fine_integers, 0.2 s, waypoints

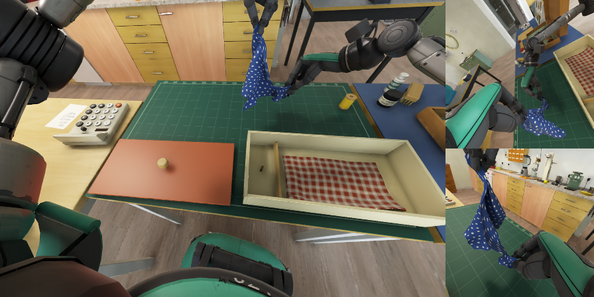R 633 -47 125, -20 44 -87, 82 56 10, 0, tips 17 45 124, 26 52 126, 5 39 121, -10 43 56, -22 41 51. L 608 66 289, 2 -4 -100, -44 90 -5, 0, tips 13 -43 124, 22 -48 125, 6 -48 126, -11 -43 56, -22 -42 51. Base. Camera 187 23 421, 52 21 -83, 27 -96 -7
63316,-4657,12504,-12383,-24157,-4404,0,1731,4519,12354,2610,5211,12619,500,3903,12097,-998,4312,5597,-2171,4145,5107,60839,6596,28933,-7065,30487,-692,0,1257,-4290,12369,2164,-4820,12495,574,-4843,12642,-1051,-4334,5561,-2221,-4199,5067,0,0,0

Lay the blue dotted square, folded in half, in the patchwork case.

63315,-4660,12507,-12384,-24154,-4407,1730,1531,2619,12454,2610,7011,12719,700,6903,12597,-998,4012,6097,-2071,4045,5407,60841,6599,28937,-7069,30485,-691,0,1799,-6750,11176,1936,-3487,11928,431,-3469,11785,-1024,-4296,5559,-2168,-4163,5090,11,4,1
